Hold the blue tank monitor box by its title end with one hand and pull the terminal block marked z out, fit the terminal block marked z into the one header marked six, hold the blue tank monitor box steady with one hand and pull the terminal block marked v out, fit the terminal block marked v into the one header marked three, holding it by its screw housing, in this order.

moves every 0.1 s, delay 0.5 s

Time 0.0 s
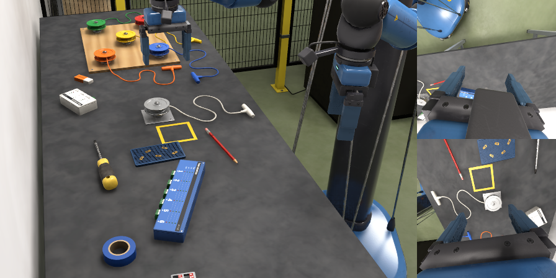C533 R472631551499600498405498470094e536598594 L562625462495600495496495400094e618594518

hold
B500501497
B501505490
B502511481
B503517472
B504521463
B506526455
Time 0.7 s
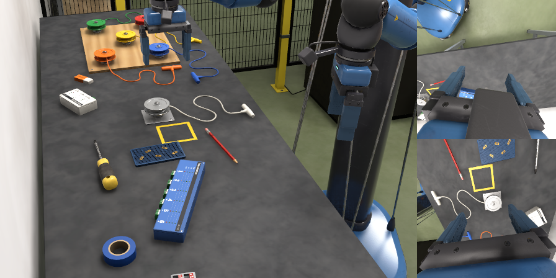C533 R473631551499600498405498470094e536598594 L562625462495600495496495400094e618594518

L501500499 B507530447
B508534440
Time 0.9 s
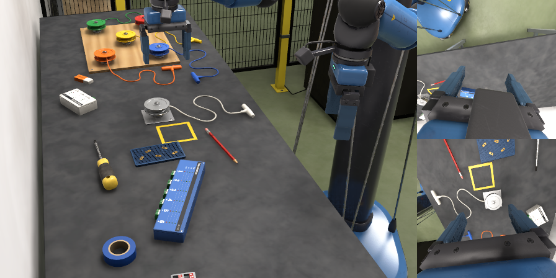C533 R472631553499600498404499471094e537598594 L561625462495600495494495400094e618594517

B508536435
B509539430
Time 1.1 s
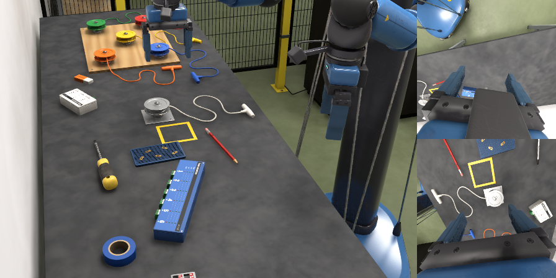C533 R474631557499600498403499477094e539598595 L557625462495600496488495401094e617594515

B510541425
B511543422
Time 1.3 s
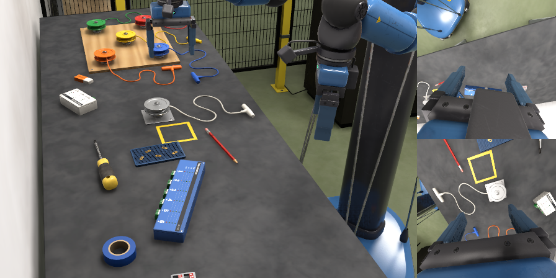C533 R476631563499600498401498484094e544598596 L552625462494600496481495402094e615594510

B511544422
B511544422
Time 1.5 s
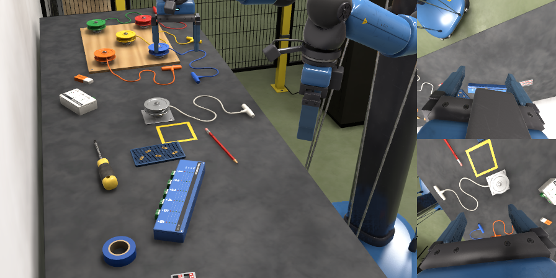C533 R479631570499600498400499494094e549598596 L544625462494600497472495404094e613594505

B511543422
B510542424
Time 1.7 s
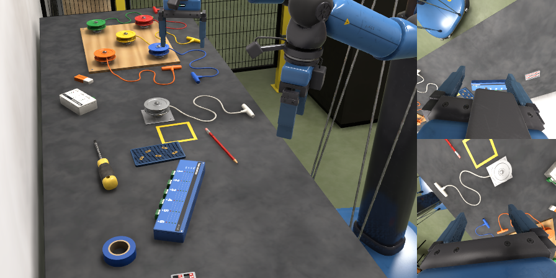C533 R483631578498600498400499505094e556598596 L536625464494600497461495408094e609594498

B510540427
B509538431
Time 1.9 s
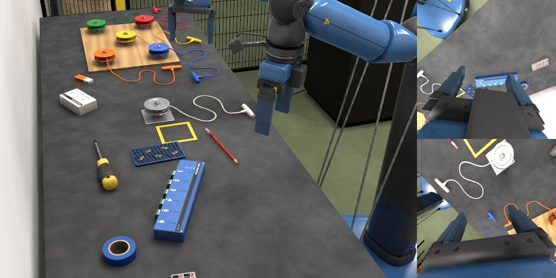C533 R489631587498600499402498517094e563598596 L528625467493600498450495414094e604594492

B508535437
B507532444
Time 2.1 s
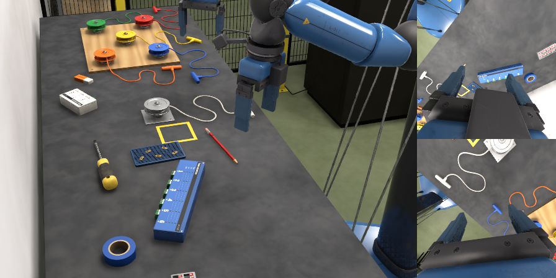C533 R496631594498600499404498529094e571598594 L520625470493600499440495420094e599594486

B506528450
B505523458
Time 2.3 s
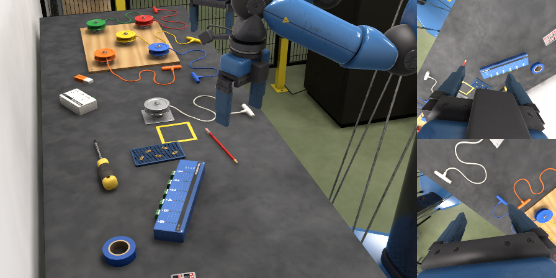C533 R503631600498600499408498540094e578598591 L512625474493600500431495428094e593594481

B504518466
B503514476
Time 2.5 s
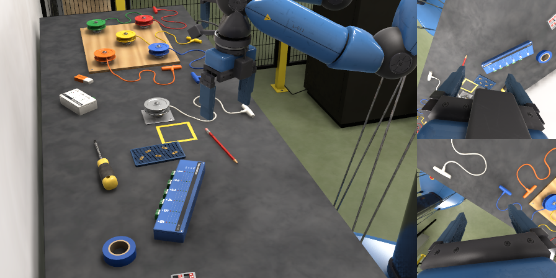C533 R509631604498600499412498548094e584598588 L507625478493600500425495434094e586594477

B501509485
hold
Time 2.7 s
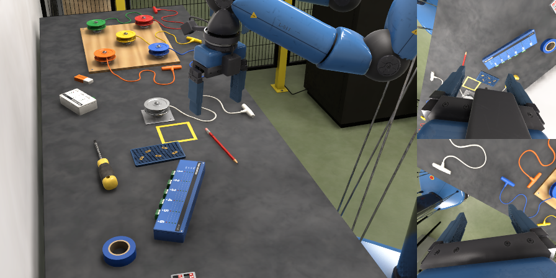C533 R516631608498600500418498557094e588598585 L501625483493600501419495442094e581594474

hold
hold
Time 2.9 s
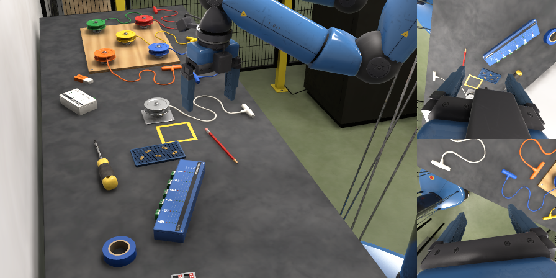C533 R521631610498600500421498562094e592598583 L498626486493600502415495447094e577594472

hold
hold
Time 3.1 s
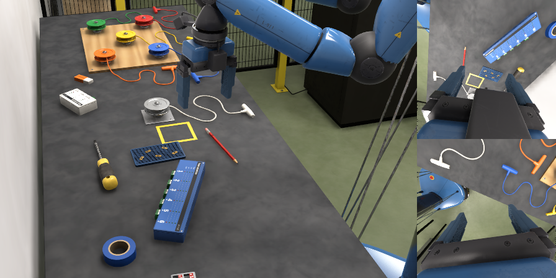C533 R523631611498600500423498564094e594598581 L497626488494600502414495450094e574594471

hold
R499499497499498502494 L499500499499508499460
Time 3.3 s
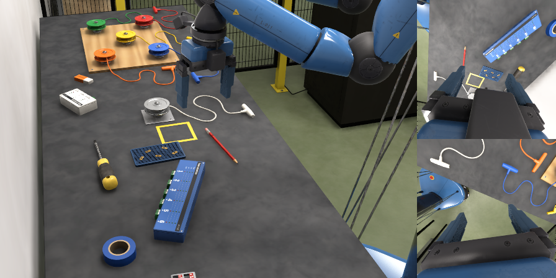C533 R524631612498600500424498565094e594598581 L496626488494600502413495451094e574594471

R498499494497495504500 L499499499499516499460
R497498489496495504500 L498498498499518499460
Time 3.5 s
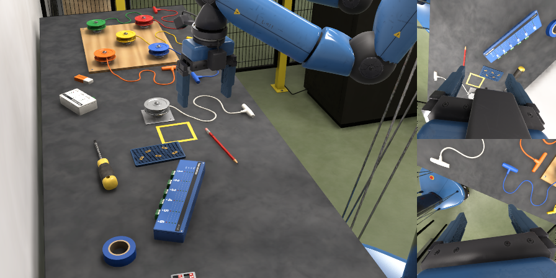C533 R524631612498600500424499565094e594598581 L497625489493600502413495451094e574594471

R495498485496495504500 L496498497498518499500
R493498480496495504500 L494499497498518499460
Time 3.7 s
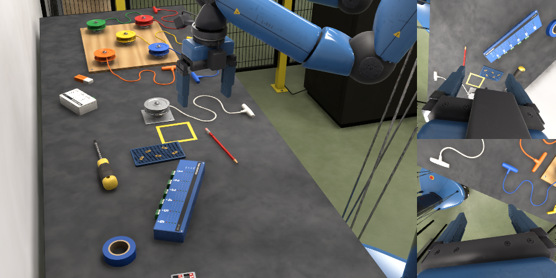C533 R524631612498600500424499565094e594598581 L497625489494600502413495451094e574594471

R493497476496495504500 L493499496499518499460
R492496473496495504500 L492498494499518499465
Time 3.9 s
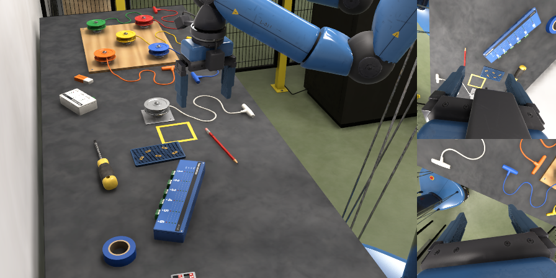C533 R524631611496600498422498563094e595598581 L496626488495600501409496458094e573594471

R490495469495495504500 L491498494499518499500
R489495466495495504500 L490497494500518498500
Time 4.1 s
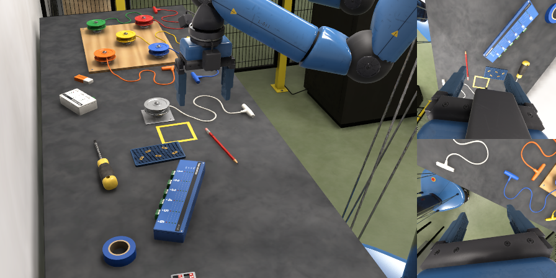C533 R523631608493600495420497560088e595599580 L496625488496600501404496471081e573593471

R489495464495495504500 L490497494500518498500
R488494461495495504500 L489497493499518499500
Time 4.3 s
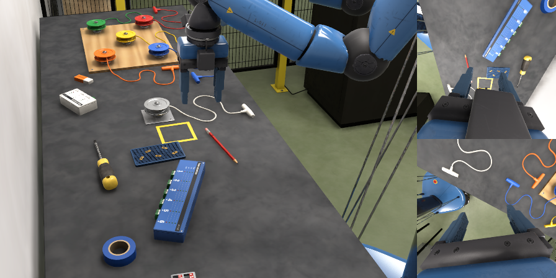C533 R521630603490599492418496557088e596599580 L494625487496600500401497485054e571592471

R488494459494495504500 L488498493499518499500
R487494458494495503500 L487497492500518499500
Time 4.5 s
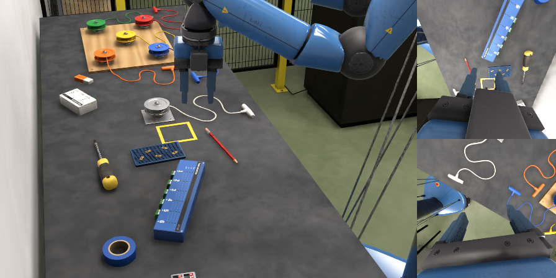C533 R519629597487599488416496553088e597599578 L492625486497600500400497500036e569592471

R487494457494495503500 L487497492500518499500
R487493455494496503500 L487497492500518498500
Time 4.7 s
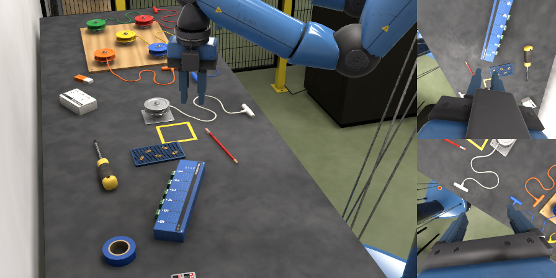C533 R516628589485598484414495550088e597599577 L490624485499600500401499514025e566590471

R486493455494496503500 L487496492500517498500
R486493454494495503500 L487496492500517499500
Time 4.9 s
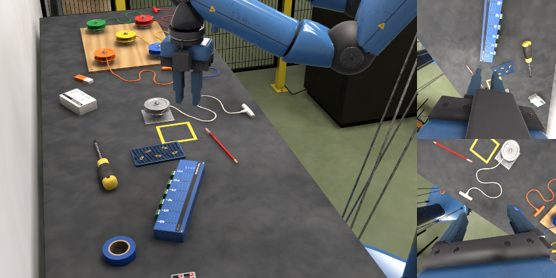C533 R514627580483596480412494547088e597599576 L488624483500600500404500528025e564589471

R487493454494496503500 L487497492500518499500
R487493455494496502500 L487497492500518498500
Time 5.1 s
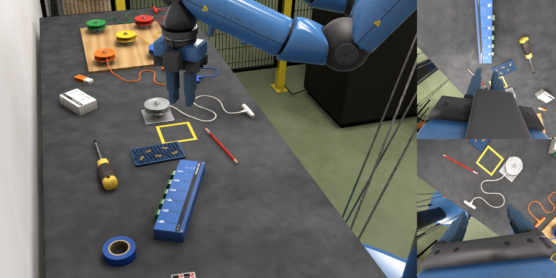C533 R511626571482595475410494544088e596599574 L485623481501600500409501541025e561587471

R488493457493496502500 L487497492500518498500
R487493457493496502500 L487497492501518499500
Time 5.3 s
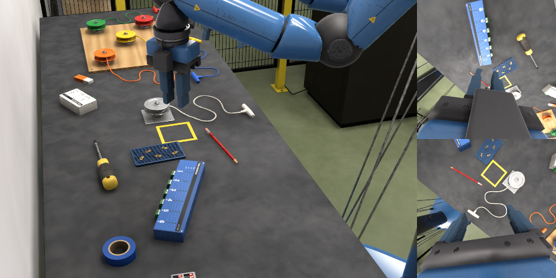C533 R508624561480594471409494541088e594599573 L482622480503600499416503553025e558585470

R488494459493496502500 L488497493501518499500
R489494461493496502500 L489497494501518498500
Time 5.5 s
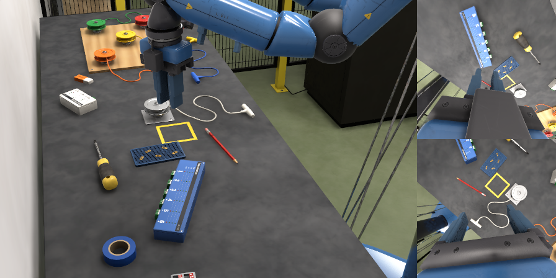C533 R504623550480592466408494538088e592598571 L479622478503600499424503564025e554583470

R490494463493496502500 L489497494501518498500
R491494466493496501500 L490497494501518499500
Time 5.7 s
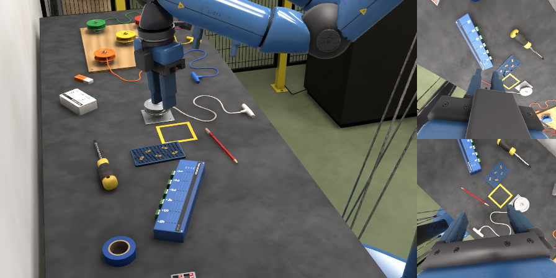C533 R502622540480590461407494536088e589597569 L476621476505600499434504575025e551580469

R491494468493496501500 L491497494501518499500
R492495472493496501500 L492498495501518498500
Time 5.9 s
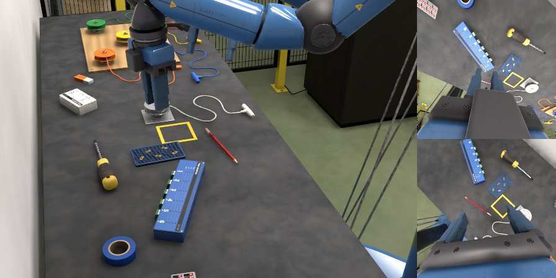C533 R499620531480587456406495533088e586596567 L473621474506600499445504583025e548577469

R494495475493496501500 L493498496501518498500
R495496480493496500500 L494498497502518499500
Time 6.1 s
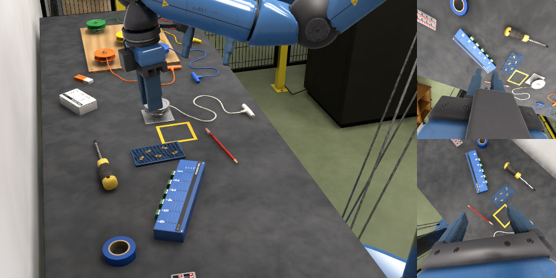C533 R497619524480585452405495531088e583595565 L471620473507600499454505589025e545575468

R496496484493496500500 L495498497502518499500
R498497488493497500500 L498499498502518498500
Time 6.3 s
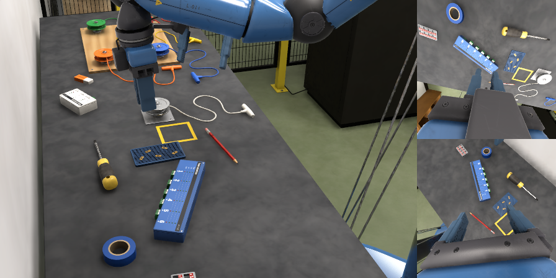C533 R494618514481582446404496528088e580594563 L468620472508600498471504596025e543572468

R499497492494497500500 L499499499502516498500
R500498497496498500500 L500499499501510499500
